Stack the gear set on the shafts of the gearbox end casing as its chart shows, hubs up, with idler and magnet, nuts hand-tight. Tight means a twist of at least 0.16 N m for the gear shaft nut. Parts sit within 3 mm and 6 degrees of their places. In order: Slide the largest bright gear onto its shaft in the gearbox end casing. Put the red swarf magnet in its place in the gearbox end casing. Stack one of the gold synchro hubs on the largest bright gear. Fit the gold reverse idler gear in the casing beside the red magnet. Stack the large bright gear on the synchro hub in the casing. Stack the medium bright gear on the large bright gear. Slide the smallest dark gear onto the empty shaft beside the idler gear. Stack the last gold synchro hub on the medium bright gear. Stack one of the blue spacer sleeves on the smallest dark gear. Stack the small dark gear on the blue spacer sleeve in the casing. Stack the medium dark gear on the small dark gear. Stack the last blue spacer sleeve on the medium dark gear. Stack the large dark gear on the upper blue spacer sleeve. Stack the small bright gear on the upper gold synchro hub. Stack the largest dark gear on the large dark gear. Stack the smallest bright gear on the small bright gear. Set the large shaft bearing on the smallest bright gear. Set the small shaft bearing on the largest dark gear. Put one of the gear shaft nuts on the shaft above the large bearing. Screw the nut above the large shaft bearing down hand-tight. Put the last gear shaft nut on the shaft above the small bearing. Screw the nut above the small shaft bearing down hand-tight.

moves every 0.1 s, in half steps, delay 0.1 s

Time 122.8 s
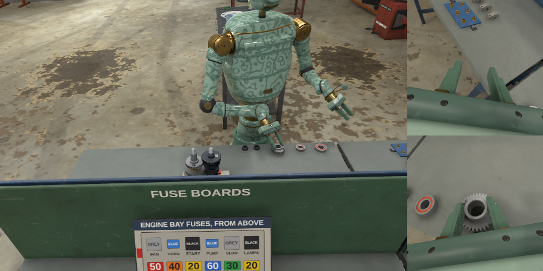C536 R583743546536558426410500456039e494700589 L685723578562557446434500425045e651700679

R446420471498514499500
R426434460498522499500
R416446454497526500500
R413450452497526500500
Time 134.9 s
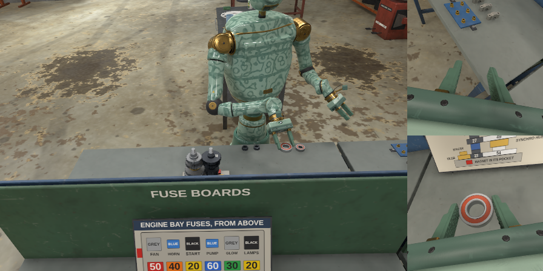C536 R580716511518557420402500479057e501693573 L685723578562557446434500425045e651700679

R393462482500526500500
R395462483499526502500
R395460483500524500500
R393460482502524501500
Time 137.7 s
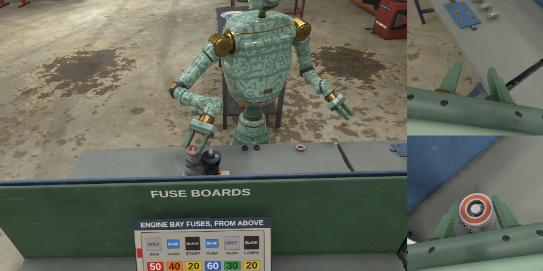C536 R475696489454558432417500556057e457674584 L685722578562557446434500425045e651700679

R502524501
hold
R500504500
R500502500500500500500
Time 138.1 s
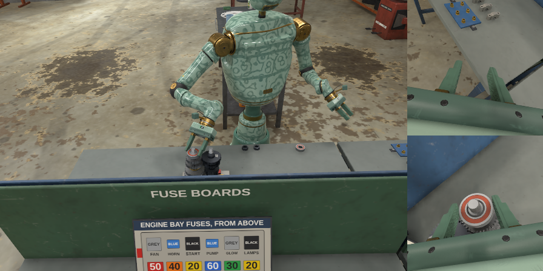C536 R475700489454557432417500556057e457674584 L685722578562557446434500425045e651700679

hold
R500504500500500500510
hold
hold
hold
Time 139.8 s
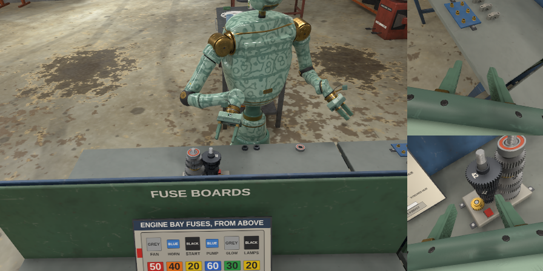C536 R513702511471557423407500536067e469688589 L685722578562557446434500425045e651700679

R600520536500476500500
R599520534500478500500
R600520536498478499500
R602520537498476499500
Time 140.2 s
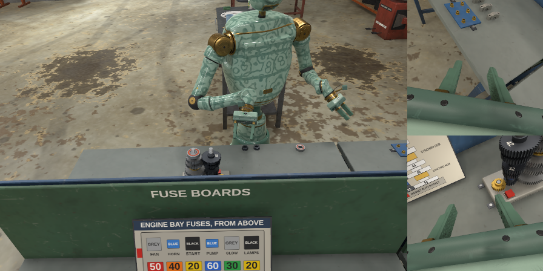C536 R535707519483557420402499520067e479694589 L685722578562557446434500425045e651700679

R599520534501476498500
R599522534501478498500
R597524536500478500500
R597526536500476500500
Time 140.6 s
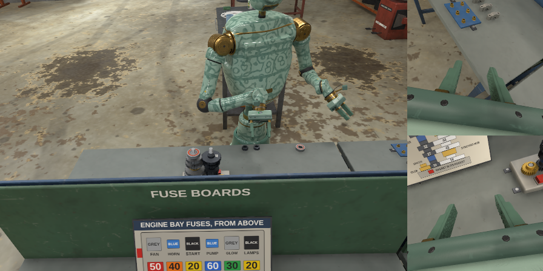C536 R558712527497557418400500503067e491698588 L685722578562557446434500425045e651700679

R597530536500476500500
R593534535500478500500
R594538536500478497500
R593542535501476498500
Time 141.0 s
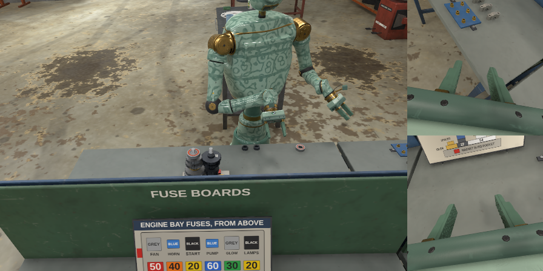C536 R579719535511557419401499486067e502700587 L685722578562557446434500425045e651700679

R589546534501476498500
R586552534501476498500
R584554533500476500500
R575552531500480500500
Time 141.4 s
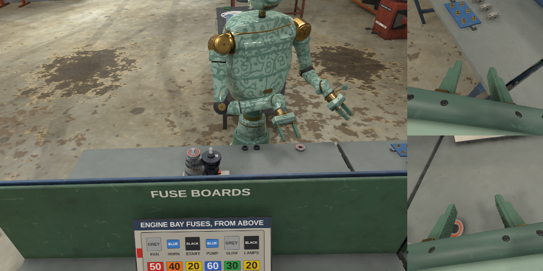C536 R599730542525557422405500469067e513700585 L685722578562557446434500425045e651700679

R567548526501482498500
R550538521501484498500
R534528515501488498500
R518516507
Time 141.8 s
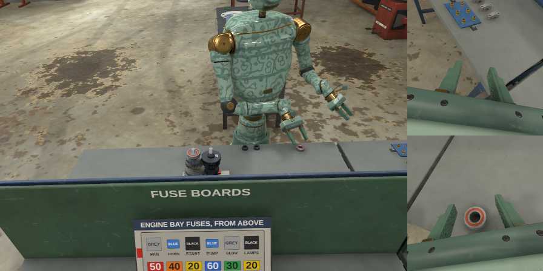C536 R612740547535557425409499458067e522699584 L685723578562557446434500425045e651700679

hold
R498500499502500501500
hold
hold
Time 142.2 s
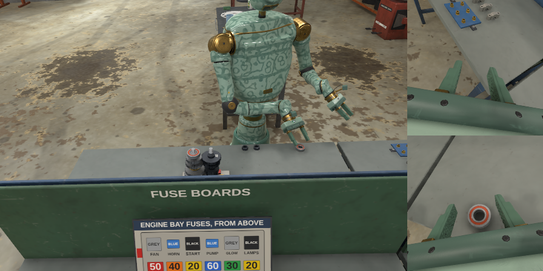C536 R614741548536557426410500456067e524699584 L685722578562557446434500425045e651700679

hold
hold
R499500502
R497500500
R497500500
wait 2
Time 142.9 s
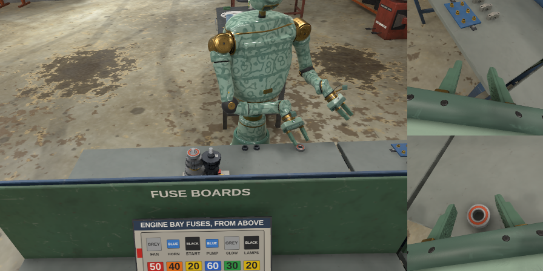C536 R613741548536557426410500456067e524699584 L685722578562557446434500425045e651700679

R500520500
R502538501
R502538501e508498496
R500532503
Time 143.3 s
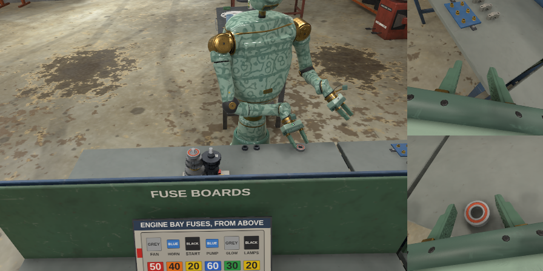C536 R614748548536557426410500456067e525699584 L685723578562557446434500425045e651700679

R499518502
hold
hold
R500500500
R500500500500500500460
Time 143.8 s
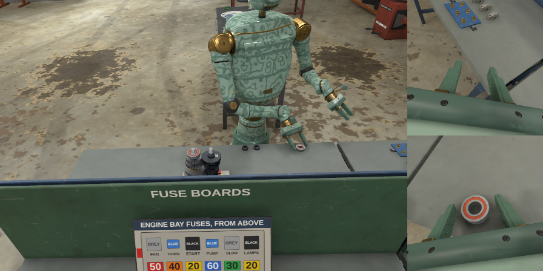C536 R613750548536557426410500456067e525699584 L685722578562557446434500425045e651700679

R500498500500500500460
R500498500500500500460
R500498500500500500490
R500494500500500500490
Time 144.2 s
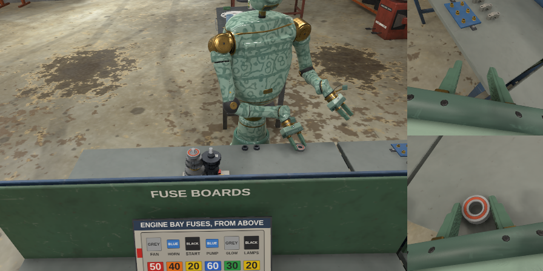C536 R613750548536558426410500456047e525699584 L685723578562557446434500425045e651700679

R500472500500500500490
R496448499
R478428489498504499500
R457422477498510499500
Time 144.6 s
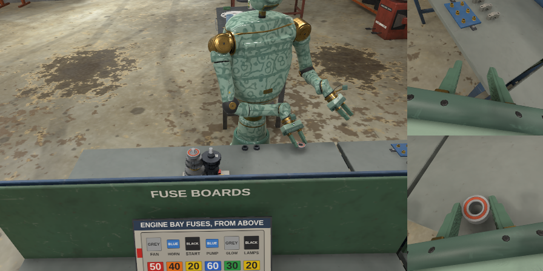C536 R613744548536558427410500456047e524699584 L685723578562557446434500425045e651700679

R434434467500516500500
R418448458500522500500
R410454455499522502500
R409456453499522502500
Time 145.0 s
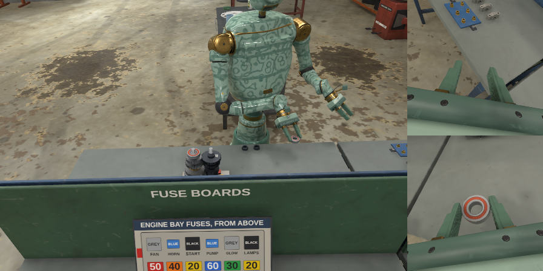C536 R600729541528558423406501466047e514700583 L685723578562557446434500425045e651700679

R408458455499522502500
R408456455497522500500e449492497
R409456456498522499500e451490496
R408456455500524500500e456490500
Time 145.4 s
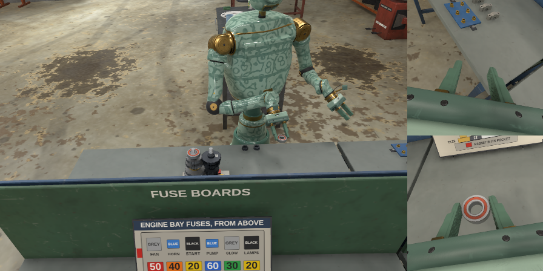C536 R578718531514557419402500483047e499698582 L685722578562557446434500425045e651700679

R409458456502524501500
R408456455499522502500
R408458455499522502500
R408458455500522500500
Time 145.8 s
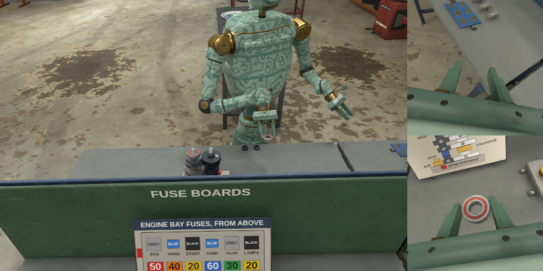C536 R560710522503557418400500497047e491696583 L685723578562557446434500425045e651700679

R408456458500522500500
R409456459500522500500
R408456458499524502500
R408458458500524503500
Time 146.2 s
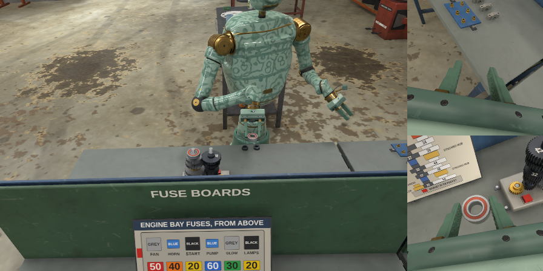C536 R540700513490558419401501513047e483693582 L685722578562557446434500425045e651700679

R408464458502522501500
R405466455500522500500
R403472457500522500500
R405478458500522500500
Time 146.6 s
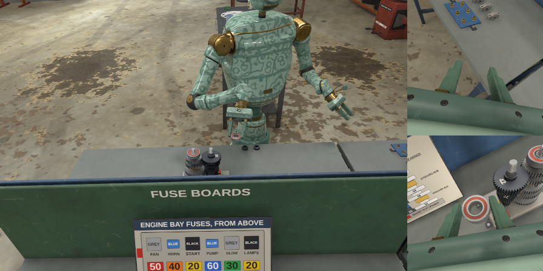C536 R520691503476558422404500529047e477688580 L685723578562557446434500425045e651700679

R411486460499520502500
R420494465499518502500
R436498474500514500500
R457500483500510500500
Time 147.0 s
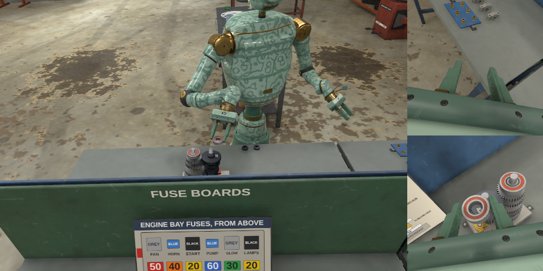C536 R500688495464557426410500543047e469683579 L685722578562557446434500425045e651700679

R478500492
R494500498
hold
hold
